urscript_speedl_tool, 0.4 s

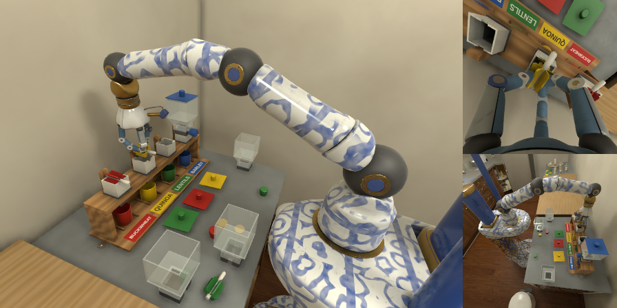R -262 387 657, 5 99 12, -35 13 -93, 10, tips 0 -17 144, 6 9 140, -6 9 140. Base. Camera 609, 4 51 86, 100 -7 0

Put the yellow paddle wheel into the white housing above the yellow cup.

speedl(in_tool([0.002, 0.001, 0.021, 0.04, -0.06, 0.07]), a=5)
rq_move(232)
set_thumb([0.000, 0.000, 0.000])
set_index([0.000, 0.000, 0.000])
set_middle([0.000, 0.000, 0.000])
set_base([0.000, 0.000, 0.000])
